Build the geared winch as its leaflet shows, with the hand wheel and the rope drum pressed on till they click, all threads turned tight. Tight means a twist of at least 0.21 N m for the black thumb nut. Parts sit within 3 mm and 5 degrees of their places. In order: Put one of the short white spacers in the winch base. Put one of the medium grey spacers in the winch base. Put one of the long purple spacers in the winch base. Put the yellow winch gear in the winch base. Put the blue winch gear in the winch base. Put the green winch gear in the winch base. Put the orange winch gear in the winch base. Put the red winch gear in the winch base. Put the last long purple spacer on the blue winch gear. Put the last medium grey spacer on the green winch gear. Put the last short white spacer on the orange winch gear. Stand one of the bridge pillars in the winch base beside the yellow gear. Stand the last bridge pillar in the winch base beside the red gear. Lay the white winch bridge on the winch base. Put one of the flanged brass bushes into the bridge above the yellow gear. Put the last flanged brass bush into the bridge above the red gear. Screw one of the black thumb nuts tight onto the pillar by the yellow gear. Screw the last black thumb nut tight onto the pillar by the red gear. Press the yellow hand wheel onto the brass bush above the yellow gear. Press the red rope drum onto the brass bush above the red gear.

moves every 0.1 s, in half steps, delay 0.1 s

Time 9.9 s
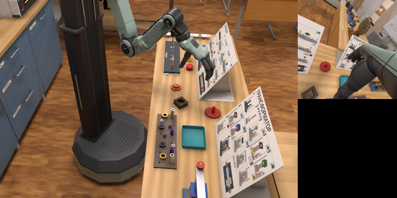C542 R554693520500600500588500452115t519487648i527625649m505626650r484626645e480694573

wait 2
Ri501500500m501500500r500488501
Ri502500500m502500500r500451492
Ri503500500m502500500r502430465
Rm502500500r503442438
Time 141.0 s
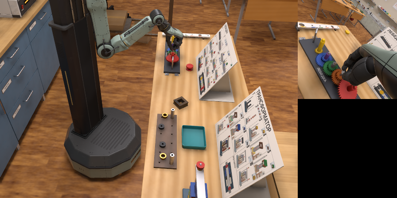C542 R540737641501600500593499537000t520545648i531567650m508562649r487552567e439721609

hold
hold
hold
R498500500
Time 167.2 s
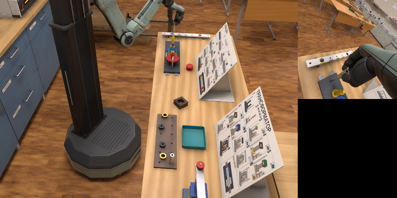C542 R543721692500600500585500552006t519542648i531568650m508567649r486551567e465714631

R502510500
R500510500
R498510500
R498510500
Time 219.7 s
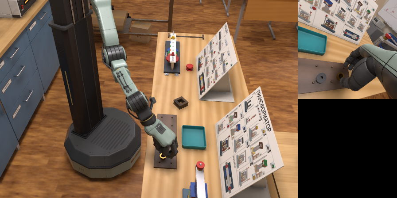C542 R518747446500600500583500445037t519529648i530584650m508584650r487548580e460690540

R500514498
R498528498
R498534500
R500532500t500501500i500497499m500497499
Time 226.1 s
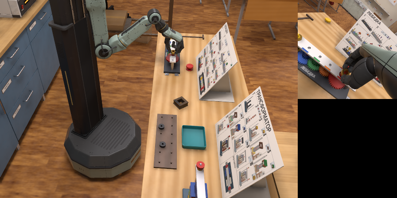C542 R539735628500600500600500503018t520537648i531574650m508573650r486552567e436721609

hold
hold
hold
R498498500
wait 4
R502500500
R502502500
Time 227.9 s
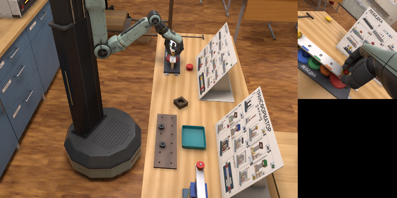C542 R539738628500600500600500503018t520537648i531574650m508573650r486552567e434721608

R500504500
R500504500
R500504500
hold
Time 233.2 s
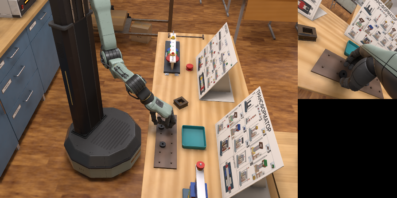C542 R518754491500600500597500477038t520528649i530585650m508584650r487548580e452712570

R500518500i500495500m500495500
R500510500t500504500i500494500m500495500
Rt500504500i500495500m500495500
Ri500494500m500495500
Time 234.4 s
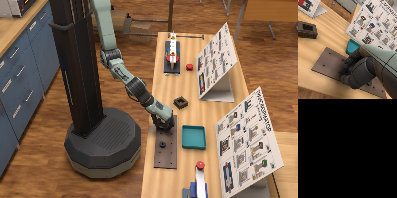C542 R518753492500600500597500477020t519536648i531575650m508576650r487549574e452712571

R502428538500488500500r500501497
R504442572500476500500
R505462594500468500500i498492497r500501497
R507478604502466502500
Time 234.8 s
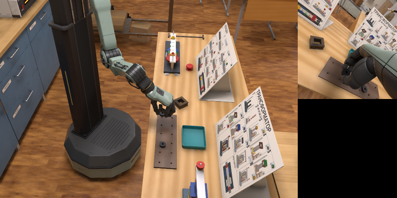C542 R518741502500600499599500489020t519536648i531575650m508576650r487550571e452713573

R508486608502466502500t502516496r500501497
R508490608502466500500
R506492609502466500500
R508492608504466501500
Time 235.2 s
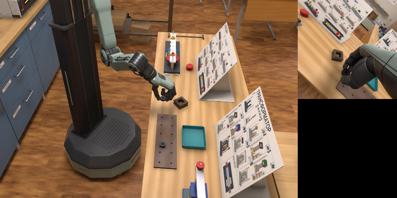C542 R520737529500600498598500517020t520535648i530574649m508575650r487551568e450717585

R508492608504466501500
R510492608502466500500
R510490608502466500500
R510490608502466502500
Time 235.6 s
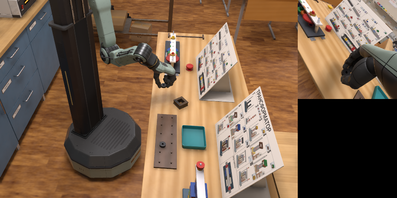C542 R521735552500600499591500542020t520535648i530574649m508575650r487551568e448719593

R510490608502466500500
R510492610504468499500
R512492608504468499500
R512492608502466500500
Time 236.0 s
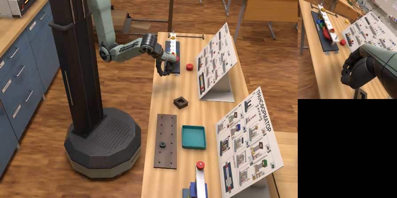C542 R524733576500600499578500563020t520535648i530574649m508575650r487551568e446720600

R514490609502466500500
R514490609502466502500
R514490607502466502500
R516490607504466499500
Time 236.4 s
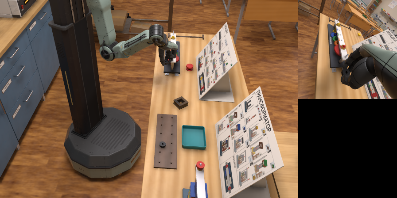C542 R526731599499600498559502581020t520535648i530574649m508575650r487551568e448720603

R517490607504468499500
R518490609504468499500
R518492609504466499500
R517492607504466499500
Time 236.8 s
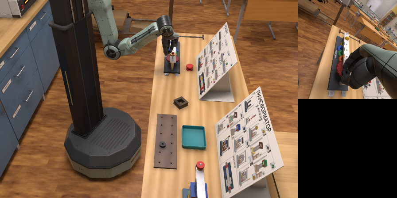C542 R530729620500600499540501591021t520535648i530574649m508575650r487551568e452720605

R519490606504468499500
R519490606502468500500
R520490608502466500500
R520488608504466499500
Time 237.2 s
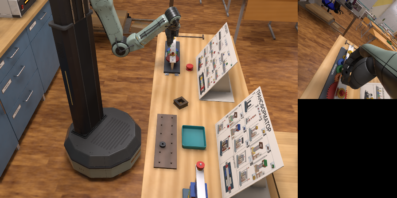C542 R534727643499600498516502599021t520535648i530574649m508575650r487551568e462718609

R521488606504468499500
R521490606502468500500
R522492608502468500500
R522492608502468500500
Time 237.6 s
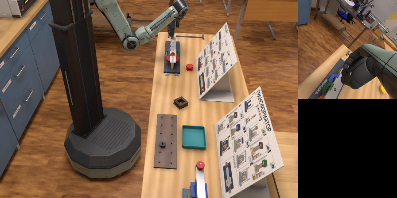C542 R539725670499600499488501599020t520535648i530574649m508575650r487551568e477711621

R521498606504468499500
R520508598504470497500
R514524573502476498500
R509534543502484500500
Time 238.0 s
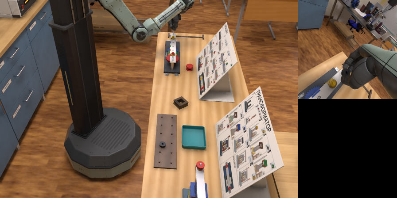C542 R543726688500600499468501595020t520535648i530574649m508575650r487551568e485706629

R503524518502492500500
hold
R500500500
hold
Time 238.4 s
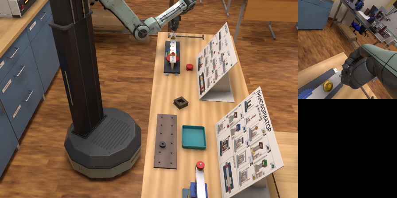C542 R543730692500600499463500593020t520535648i530574649m508575650r487551568e487704632

hold
R500504500
R498506500
R498508500t502517495i499493498m500492496r500501500
R500510500
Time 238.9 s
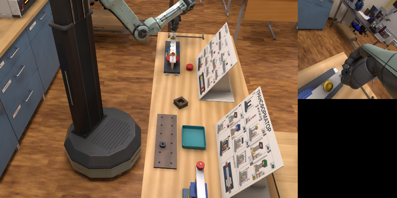C542 R543731692500600500463500593020t520535648i530574649m508575650r487551568e487704632

R500512500
R500510500
R500510500
R500510500
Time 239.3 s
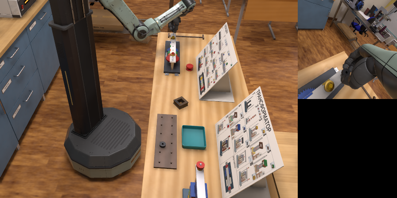C542 R543733692500600500463500593020t520535648i530574650m508575649r487551568e486705632

R500510500
R500510500
R500512500
R500510500
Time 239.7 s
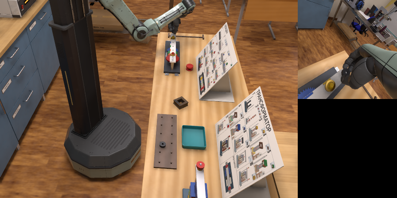C542 R543736692500600500463500593020t520535648i530574650m508575649r487551568e485705632

hold
hold
hold
R500500498502514500500
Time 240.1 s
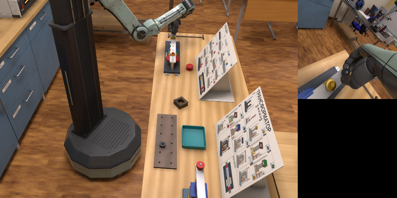C542 R543737692500600500463500593020t520535648i530574650m508575649r487551568e485705632

R500500498502530500500
R500500498500554500500
R500498500500576500500
R500498500500582498500
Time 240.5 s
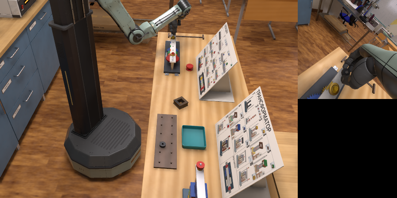C542 R543737692499600500494500600021t520536648i531575650m508576649r487552568e480709629

R500498500500578498500
R500498500500574498500t502515496i499493498m499492497
R503500504494552501500t501507499i500497500m500496499
R505504507489522506500t499500500i500501500m501500500
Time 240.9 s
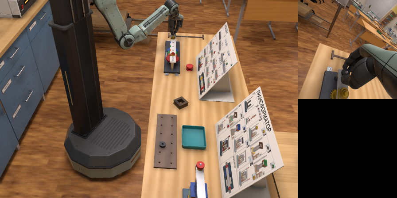C542 R543737692499600498552502585021t520535648i531575650m508576649r487552568e465715626

R506508511484504511500t500500499m500501500
R507512515478500514500t500501499i500502500m500502500
R507512517476498514500t501502499i500502500m500502500
R505512517476498514500t501502499i500503500m500503500
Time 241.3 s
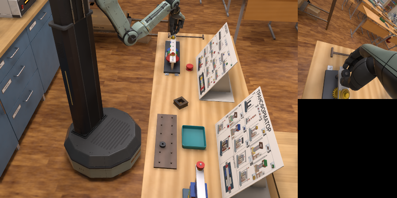C542 R544738694490598483553520582029t519528649i531576650m508575648r487552568e473711633

R503514518478498516500t500501499i500507500m500509501r500499502
R503516518478498516500t501499499i500510500m500516502r500498506
R498514523484498511500t501500499i500509500m500521504r500499506
R493510530m500524506r500499507
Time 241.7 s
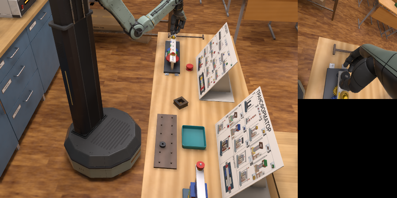C542 R545741696480593469551537578049t518519649i531586650m508587649r487550573e479705641

R497502531t502506500m500504501r500499506
R507500529t502511500m500496500r500499505
R520498523t500512499m500493499
R529500518t497513499
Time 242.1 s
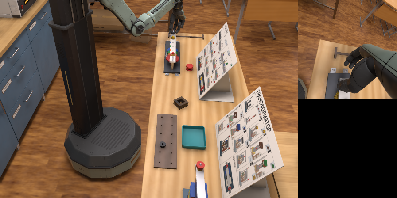C542 R544741702480593468550537578053t524518649i531588650m508591650r487549579e480704643

R531502505t494511499
R531500491t491508499
R525502478t489504499
R517502469t492498500
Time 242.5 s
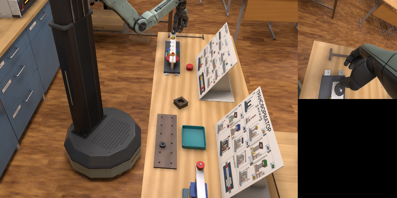C542 R551741702480593468551538578036t520533647i531588650m508588650r487549579e485700645

R503502471t495495500
R490500473t500493501
R482500479t503494501
R475502484t505493501
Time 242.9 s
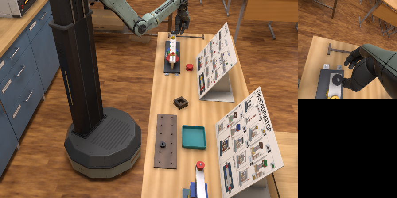C542 R551741696480593469550537578041t514528648i531588650m508588650r487549579e483703641

R471500495t506494501
R469500507t507495501
R473500519t508498501
R480500526t508501501
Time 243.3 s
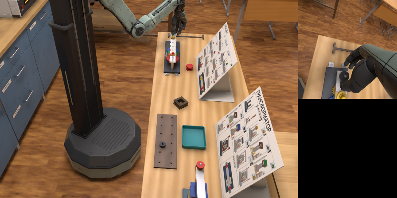C542 R545741696481593469550537578051t518518649i531588650m508588650r487549579e480705641

R493500530t506504500
R505500532t503506500
R514500526t501508499
R524500520t498509499
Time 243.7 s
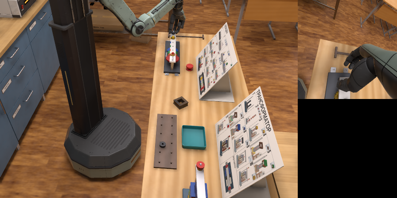C542 R544741701480593468550538578052t525518650i531588650m508588650r487549579e480704643

R530500509t496510499
R532498497t493508499
R530500483
R524504474t488501500
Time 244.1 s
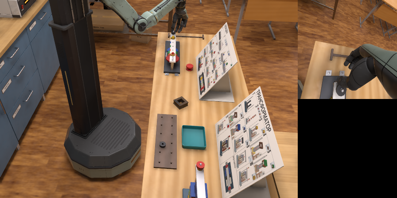C542 R550741703480593468550538578039t528530648i531588650m508588650r487549579e484701646

R511502470t489496500
R497500468t491492501
R485500472t494489501
R476502480t499490501
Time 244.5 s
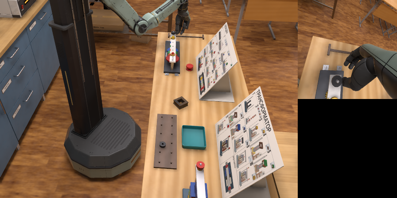C542 R551741696480593469550537578041t514528648i531588650m508588650r487549579e484703642

R474502490t502493501
R472502501t505495501
R474500512t506498501
R479498522t506500500
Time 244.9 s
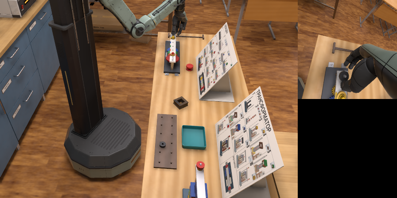C542 R545741696481593469550537578050t514519649i531588650m508588650r487549579e480705640

R487500518t507503500
R496500511t506506500
Rt504507500
Rt503508499
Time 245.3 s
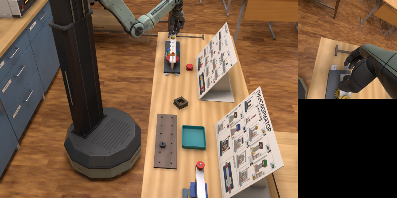C542 R544741698480593468550537578051t521519649i531588650m508588650r487549579e479705641

Rt501508499
Rt500509499
hold
Rt499508499
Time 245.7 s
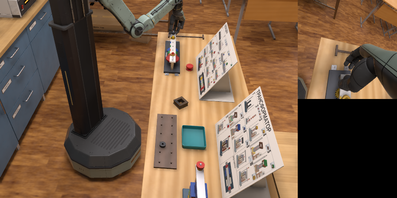C542 R543741698480593468550537578048t522522649i531588650m508588650r487549579e479705641

Rt498508499
Rt497508499
Rt497509499
R506500509t496509499
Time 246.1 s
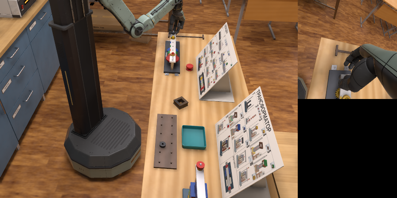C542 R543741698480593468550537578047t522522649i531588650m508588650r487549579e479705641

R509500521
R516500526t496509499
R524500524t495510499
R533500515
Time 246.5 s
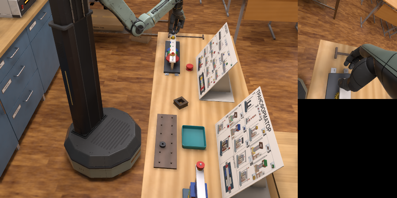C542 R544741702480593468550538578044t524525649i531588650m508588650r487549579e480704643

R535500500t492505499
R530500487t492500499
R523500478t495496500
R514500475t499493500
